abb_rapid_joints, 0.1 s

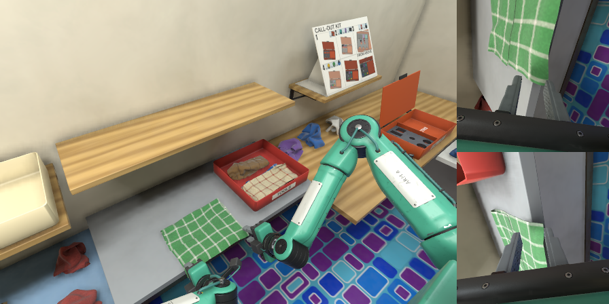R joints 107 18 -129 127 -150 80 38, 557 -66 860, 81 0 -58, -58 0 -81, 32. L joints 101 39 -123 132 25 -78 23, 556 157 863, 79 1 -61, -61 -1 -79, 32. Torso joints 541. Base. Camera 183 281 1605, 64 -46 -61, -58 -81 -1
T_ROB_R: MoveAbsJ [107.5,18.0,-129.1,126.7,-149.7,79.7,37.9], vmax, fine, tool0;
T_ROB_R: g_MoveTo 32.1;
T_ROB_L: MoveAbsJ [101.4,38.7,-123.4,132.2,24.8,-78.1,22.9], vmax, fine, tool0;
T_ROB_L: g_MoveTo 31.9;
Set_torso [541.5];
Set_base [0.0,0.0,0.0];

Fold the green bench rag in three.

T_ROB_R: MoveAbsJ [105.4,16.6,-130.8,127.1,-155.2,84.2,40.8], vmax, fine, tool0;
T_ROB_L: MoveAbsJ [98.3,37.9,-125.1,132.9,15.9,-82.4,26.2], vmax, fine, tool0;
Set_base [0.0,-0.1,0.0];
